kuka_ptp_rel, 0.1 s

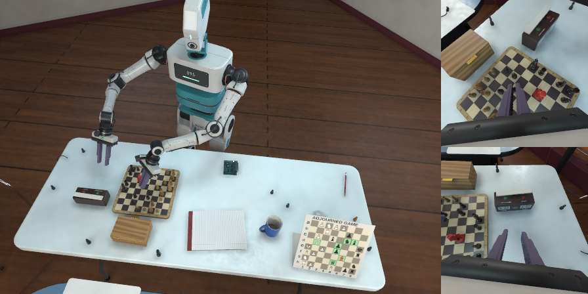R joints 50 45 -54 85 -131 65 29, 634 -305 865, 51 4 -86, 7 -100 0, 37. L joints 61 -1 -69 52 -137 60 26, 649 -49 822, 44 -22 -87, -44 -90 0, 8. Torso joints 396. Base. Camera 1254 632 2173, -59 -23 -77, -41 91 4

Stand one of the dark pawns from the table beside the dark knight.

R: PTP_REL {A1 -1.11, A2 2.76, A3 0.93, A4 0.41, A5 1.54, A6 -1.12, A7 -1.04}
R: GRIP(38.8)
L: PTP_REL {A1 -0.51, A2 -0.76, A3 -0.22, A4 -1.97, A5 -0.10, A6 -1.49, A7 -0.56}
L: GRIP(0.0)
